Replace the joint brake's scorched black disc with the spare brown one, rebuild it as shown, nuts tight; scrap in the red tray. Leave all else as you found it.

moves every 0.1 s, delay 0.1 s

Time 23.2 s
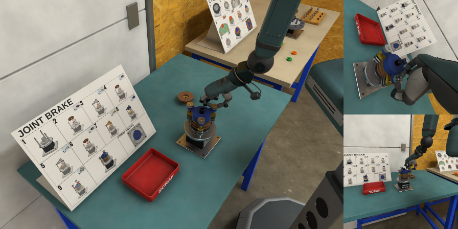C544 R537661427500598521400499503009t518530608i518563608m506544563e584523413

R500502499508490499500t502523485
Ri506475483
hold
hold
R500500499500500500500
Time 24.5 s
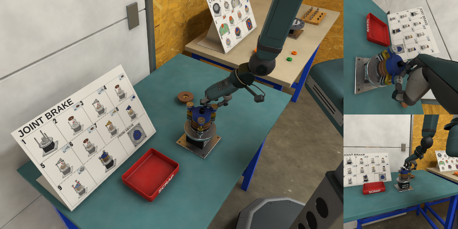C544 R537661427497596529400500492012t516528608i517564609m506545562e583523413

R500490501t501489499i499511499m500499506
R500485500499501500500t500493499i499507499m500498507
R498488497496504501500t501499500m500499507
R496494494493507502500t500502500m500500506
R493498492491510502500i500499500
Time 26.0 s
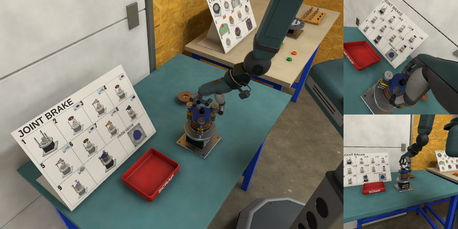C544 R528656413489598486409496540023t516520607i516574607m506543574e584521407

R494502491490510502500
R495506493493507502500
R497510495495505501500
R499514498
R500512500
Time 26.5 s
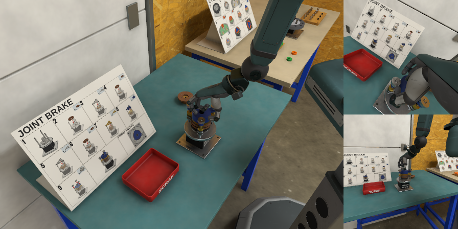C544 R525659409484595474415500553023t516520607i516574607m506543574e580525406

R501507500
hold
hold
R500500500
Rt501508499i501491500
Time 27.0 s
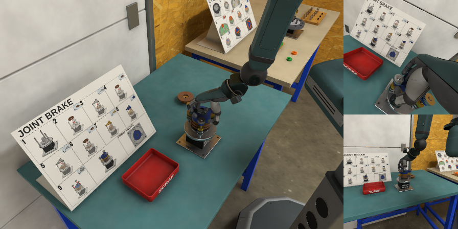C544 R525662409484595474415500553023t516520607i516574608m506543574e579527407

Rt501511499i501488500
Rt501511500i501488500
Ri501495500
Rt500498499i501497498
Rt501507495i503487492m500500498
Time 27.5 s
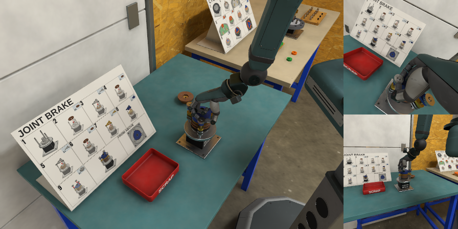C544 R525662409484595474415500553009t517529607i518564609m506543574e579527407

Rt502518489i505478485m500500497
R500500500502498499500t503523488i505476483m500500497
R500499499505493497500t503523487m500500497
R499500499509488496500t504526485i507472481m500500497
R499500499510486495500i507472480m500500497
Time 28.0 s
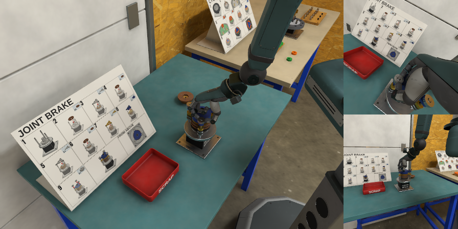C544 R525662409488597478412500548009t518529607i518563608m506543570e580526406

R498500498510485496500t502526484m500500497
R498500497510485496500
R498501496510484497500m500500497
R498501495511484497500
R498501495511484498500
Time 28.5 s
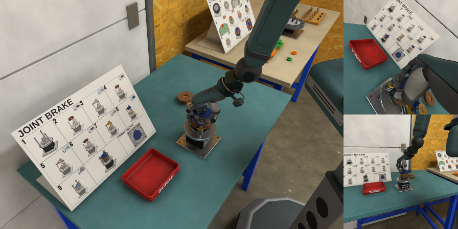C544 R525662410498600494403500525009t522529607i518563608m507543565e580525405

R498501494511484498500t497525484i506473481m500501498
R498501494511484498500
R498501494511484499500t498524485i506473482
R499502494511484500500i506474482m500501499
R499502494511484500500t498523486
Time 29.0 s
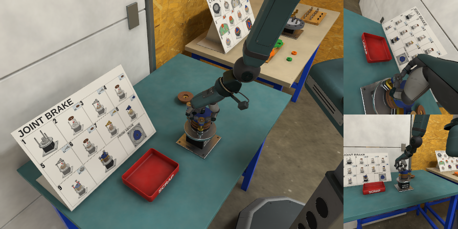C544 R524661410499599512400499499009t523529607i518563609m507545563e580525404

R499503495512484500500t498522487i506475483
R500503495512484501500t498521487i506476483
R500503496511486501500t498520488i506477484
Ri505477484
Rt498519489i505477485
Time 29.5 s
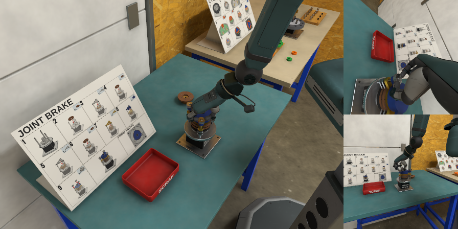C544 R524661410492596528403500475010t522529607i517563609m507545562e580525403

hold
R500503497501499500500
hold
hold
R499500499500500500500
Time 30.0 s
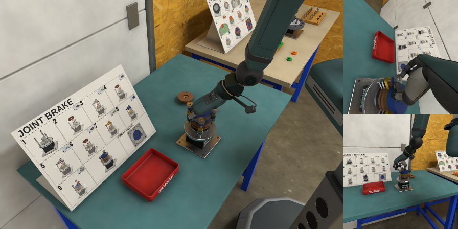C544 R524661410492595529403499474010t518529608i518562609m507545562e580525402

hold
Ri505478485
hold
Rt501515493i503484491
R500502499t500505498i501495498
R501503499501499500500t500499500i500501500
Rt500496500i499503500
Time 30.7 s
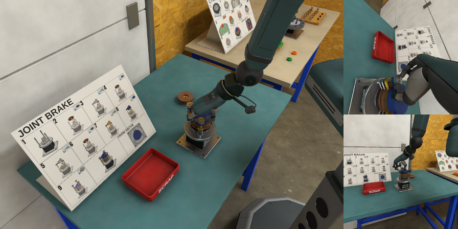C544 R524661410492595529403499475010t517528608i518562609m507545562e580525402

Rt501494500i500506499m500500501
Rt500490499i499511498m500499505
Rt499495499i499508499m500499506
Rt500499499i500503499m500500506
R500500501t500502499m500500506
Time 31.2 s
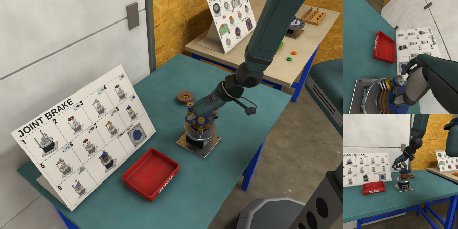C544 R524662409492595529403500474025t516519607i516573608m506544568e579526402

R500500500i500499500m500499505
R500500500499501499500t500501500m500499504
R500500500495506499500t500501500
R500499501490512498500
R501500502485520498500
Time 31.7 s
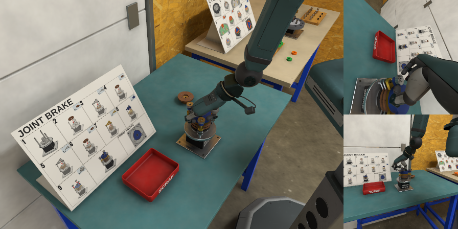C544 R524662409494597525402500479022t517521607i517572608m506543574e580525403

R501500503481526499500
R502500503479530501500
R502500502478531503500
R502501502479530505500
R502501502482526506500
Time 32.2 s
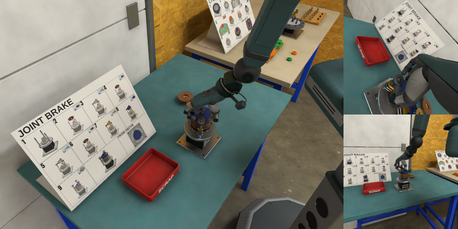C544 R525662409497600491404500528021t517521606i517572608m506543574e580526405

R503500502485521506500
R502500501489515506500
hold
R501500500498502501500
hold
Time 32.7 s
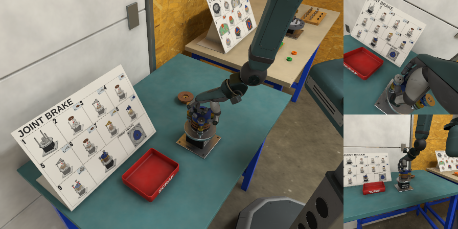C544 R525662409484595474415500553021t517521606i517572608m506543574e579527406

R500500501500500500500
Rt501507500i501493500
R500500500t501512500i502488500
Ri502488500
Rt500505500i500495500
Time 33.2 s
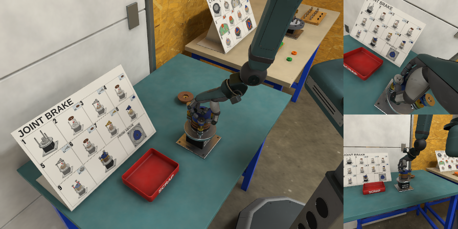C544 R525662409484595474415500553010t517529607i518564608m506543574e579527407

R500500500501498499500t500500497i501494496m500500499
R499501500505493497500t501511492i503484489m500500497
R499500499508489496500t503522487i506477483
R500499498510487496500t503525487i506476483m500500497
R499499498510486496500t502527485i506473482m500500497
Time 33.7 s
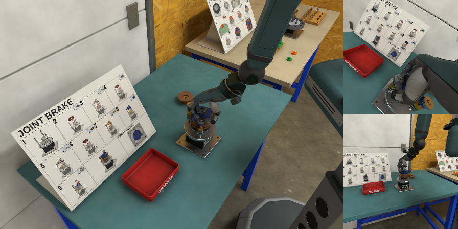C544 R525662409490598480410500544009t518529606i518563608m507543571e580526406

R499500498510485496500i506472481m500500497
R498501497510485497500t503527484m500500497
R499501497510485497500m500500497
R499501497511484498500
R499502497511484498500t504526484m500500497
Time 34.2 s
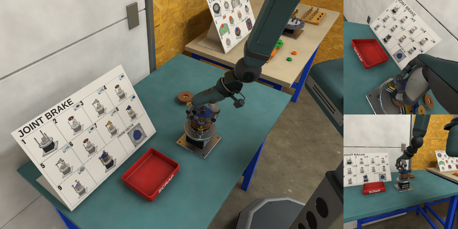C544 R525661409499600496402500520009t517529607i518563609m507544567e580525405

R499502498511485499500
R499502498511485499500
R500502498511485500500t503525485i506473481m500501498
R500502498511485500500
R500502499511485501500
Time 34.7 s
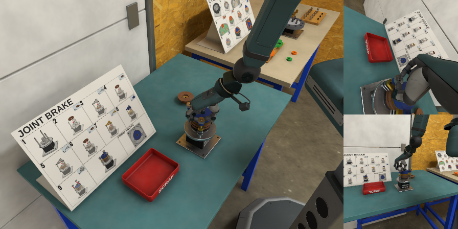C544 R524661410499599514400500494009t516529607i518563609m507544563e580525403

R500502499512485502500
R500502499511486502500
R500502499507491501500t504524485i506474481
Rt504524486
Ri506474482
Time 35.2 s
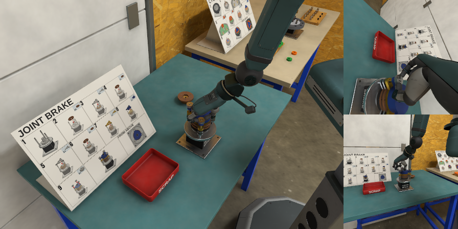C544 R524661410492596529403500475009t516529607i518563609m507545563e580525402

Rt504523486
R500500499500500500500
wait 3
R500501500t504520490i505479486
R500502500501499500500t502508497i502491496
Rt500499500i500501500
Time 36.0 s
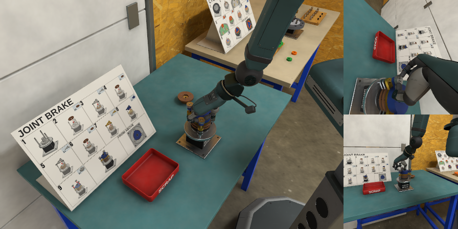C544 R524661410493596529403500474009t516529607i517563609m507545563e580525402

R500501500t500497500i500503500
R500494501t500495501i499505500
R500487502500501501500t499489499i498512498m500499505
R499486507498505501500t501490499i499509498m500499506
R497491511495508500500t501497499m500500507
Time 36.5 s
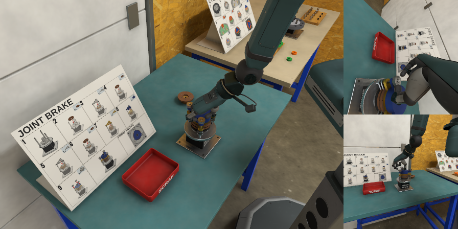C544 R524658410492595529403500475023t515520607i516572608m507544565e582522402

R494496515493512500500i500500499m500500506
R492499518492514500500i500499500m500500505
R494500517492514500500
R495500514493511500500
R496500513494510500500
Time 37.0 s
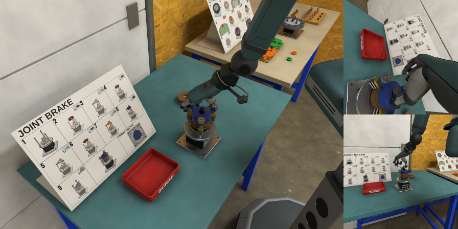C544 R521656417497598517400498497024t516519607i516574607m507543573e583523407

R496500512495509500500
R497499512495509500500
R497499512495509500500
R496499512495509501500
R496500513495510501500
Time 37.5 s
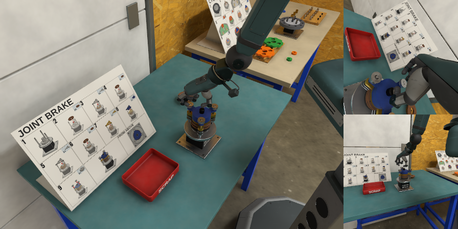C544 R519656422500600508401499513024t516520607i516574607m507544574e583523410

R496500515494511501500
R495501516493512501500
R495505514494511500500
R497510510496508500500
R499513505
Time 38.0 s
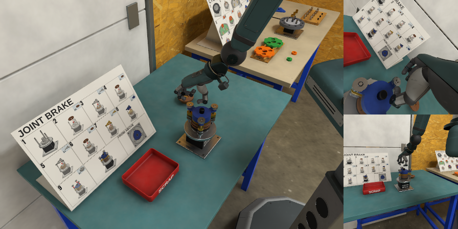C544 R516658429499600497405500532024t516520607i516574607m507544574e581526414

R500512502
R501508501500500500500
hold
hold
hold
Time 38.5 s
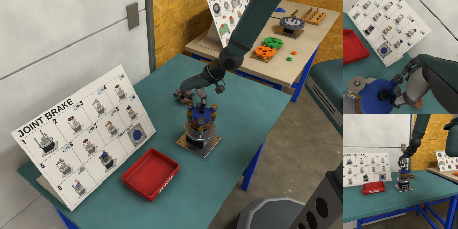C544 R516662430499600497406500534024t516520607i516574607m507544574e580529415

Rt501511499i501488500
hold
Ri501488500
Rt501506500i500498500
Rt500498499i501495497
Rt501510494i503485490m500500498
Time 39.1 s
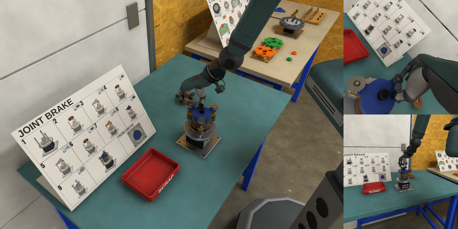C544 R516662430499600497406500534010t517529607i517564609m507544574e580529415

Rt502520489i505477484m500500497
R500500499504495499500t503523488i506476483m500500497
R499500498508489498500t503525486i506473481m500500497
R499500498510486498500t503526485i506472481m500500497
R499501497510485498500m500500497
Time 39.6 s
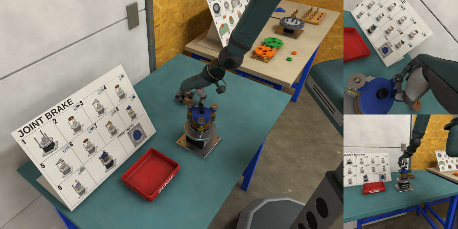C544 R516662430501600503403500525009t519529607i518562608m507544570e580529414

R499501496511485498500t501526484i507472480m500500497
R499502496511484498500
R499502495511484499500t499523486i506474481m500500497
R499502494512484500500t498522487i506475482m500500497
R499502494512484500500t497521487
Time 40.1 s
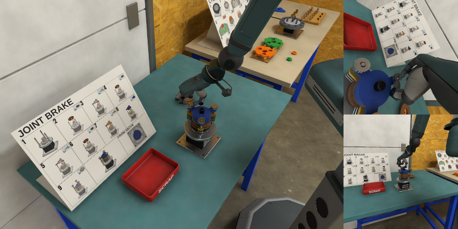C544 R516661431499598522400499500008t522530607i518562609m507544565e579529413

R499503494512484500500t496520488i505476483m500501498
R499503494512486501500t496519489i505477483
R500503495511487502500t498518490i505478485
R500503495512487502500
R500503496511488502500t499517490
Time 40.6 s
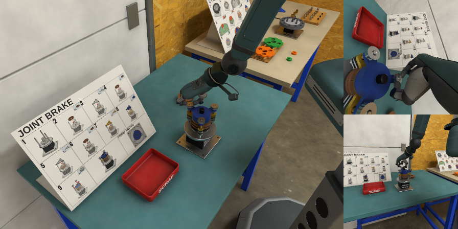C544 R515661431489591539403499476009t521530607i517562610m507545563e579529412

R500503497508492501500i505478486
hold
hold
R500500499500500500500
hold
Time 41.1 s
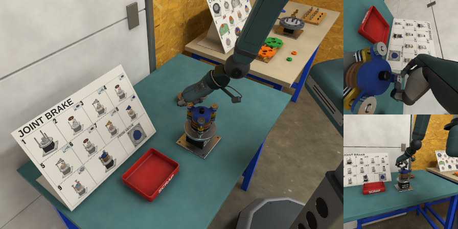C544 R515661430484588546405500468009t519529607i518562609m507545563e578530411

hold
hold
R500500499500500500500
hold
hold
hold
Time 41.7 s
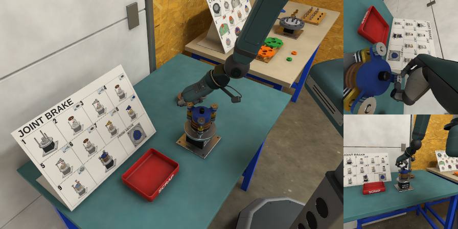C544 R515661430485588545405500469009t519529607i518562610m507545563e578530411

Rt501517491i505480487
R500501499t500509496i502489495
R500502498501499500500t500499500i500500501
Rt500497500i500502500
R501503498501499500500t500496500i499504499
Rt500490500i499511498m500499503
R500500501t498490500i499510498m500499506
Rt498496499i499505499m500500507
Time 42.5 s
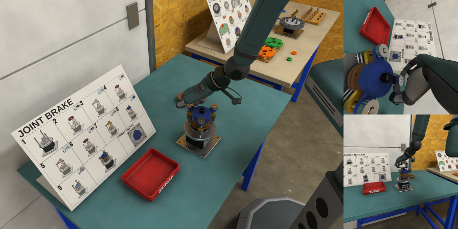C544 R515661430484587546406500467024t518519608i516572609m507544566e578530411

Rt499502499i500500499m500500506
Rt500504499m500500505
Rm499500504
R501499501497503499500
R501499501493507498500
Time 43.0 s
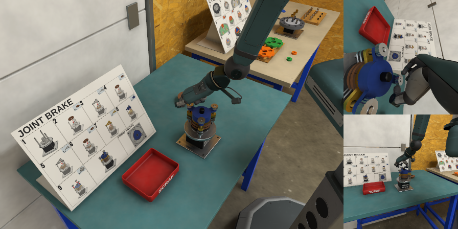C544 R515661430485588545405500469022t517521606i517572608m506544574e578530411

R500500502487513497500m500500501
R500500502483519497500
R500500502480523498500
R501500502479525499500
R502500503481525500500
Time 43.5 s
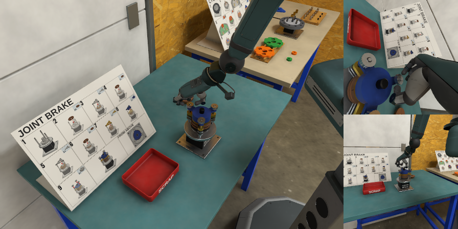C544 R516662430500598519400499503021t517522606i517572608m506544574e579529413

R502500503483523502500
R502500502486520503500
R502500501490515503500
R501500501494509502500
hold
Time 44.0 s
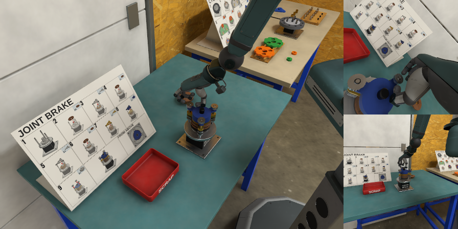C544 R516662430499600497406500533021t517522606i517572608m506544574e580529415

R500500500
R500500500500500500500
hold
Rt500501500i500499500
Rt501512500i502488500
hold
Ri501489500
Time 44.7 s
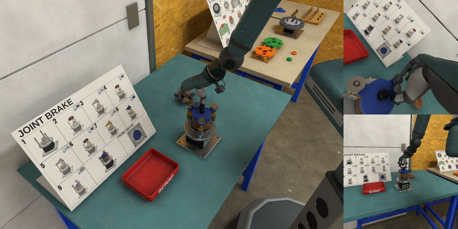C544 R516662430499600496406500534010t517529607i518564608m506544574e580529415

R500500500500499500500t500496500i500500499
R499500500503496499500t500506495i502489493m500500498
R499500499506491498500t501517490i504480487m500500497
R500499498508487498500t503525486i505476483m500500497
R499499497510486498500m500500497
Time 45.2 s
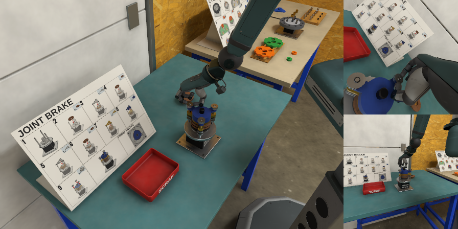C544 R516662430501600504403500524009t518529606i518563608m506544572e580529414

R499500497510485498500t502527483i506473481m500500497
R499500497511485498500m500500497
R499500497511485499500m500500497
R499501497511485500500
R500501497512485500500t502526483m500500497
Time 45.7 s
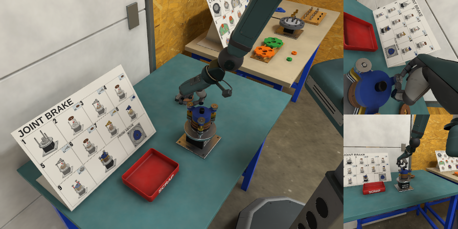C544 R516661430500598520400500501009t518530607i518563608m506544567e579529413

R500501497512485501500
R499501497512486501500t502525484i506473481m500500497
R500502497512487502500t502524485m500501498
R500502498511488502500i506474482m500501498
R500502499511489503500t503523486i506475482
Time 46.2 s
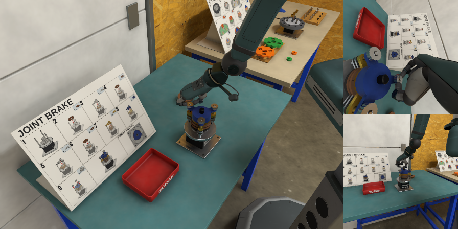C544 R515661430489591540403500475009t517530607i518563609m506545563e579529412

R500502499509491502500t503522486i506475483
R500502499505495501500t503522487
Rt503521487i506476483
hold
Ri505476484
hold
R499500499
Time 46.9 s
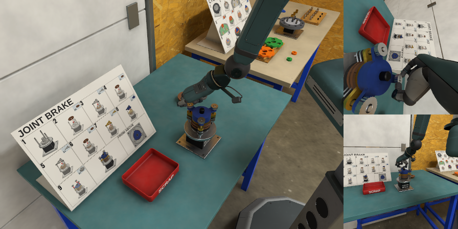C544 R515661430484587546405500467009t517530607i518563609m506545563e578530411

hold
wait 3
R500501499t501513494i502486492
Rt500501500i500498500
R500502500t500498500i500502500
Rt501496500i500504500
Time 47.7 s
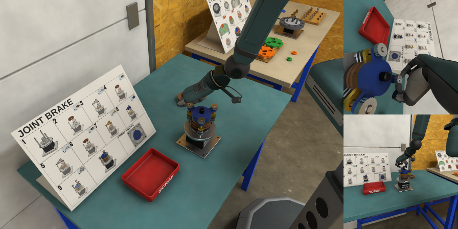C544 R515661430484587546406500467011t515528608i517563610m506545563e578530411

Rt501491499i499510499m500499502
Rt500488500i499512498m500499506
Rt500493499i499507499
R501499502t501500499i500502499m500500506
Rt501503499m500500506
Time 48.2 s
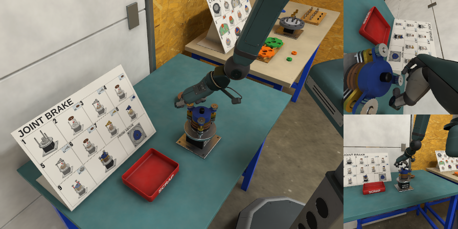C544 R515661430484587546406500467027t516517607i516575608m506544569e578530411

hold
R500496499m500500503
R500486499
R500480500
R501480500
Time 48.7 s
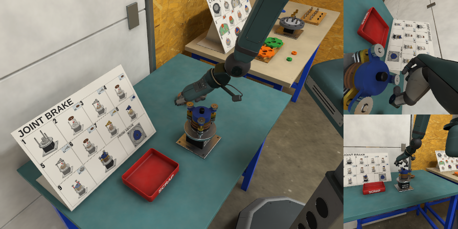C544 R515657430484587546406500467024t517520607i517574608m506544574e579528411

R501485500
R500492500
Ri500499500
hold
hold
Rt500500501i500501502
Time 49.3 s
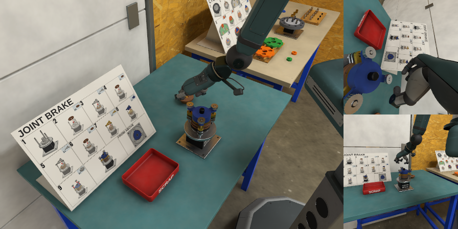C544 R515652430484587546405500467024t517520607i517574608m506544574e583523410

Rt500496507i498507509
Rt502487515i498518516
Rt501476516i499523514
Rt501474508i501522505
Rt497482501
hold
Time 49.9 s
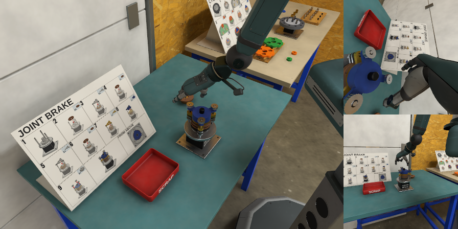C544 R515652430484587546405500467068t517491624i515604624m506544574e583523410

hold
Ri500501500
Rt500506501i500495501
R500498500t500511501i500482502
R500497500t500515501
R500496500t500512500i500488500
R501496500t500512500i500489500
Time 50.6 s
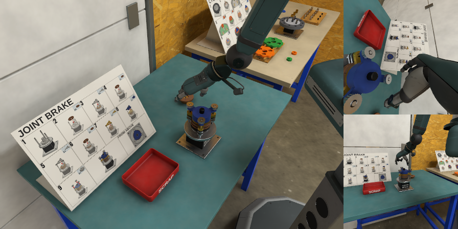C544 R515652430484587546405500467050t515502625i516589626m506544574e583523410

R501496500t500513500i500488500
R500496500t500512500i500489500
R500495500t500510500i500495500
R500495500t500501500i500496500
R500495500t501515497i502481496m500500498
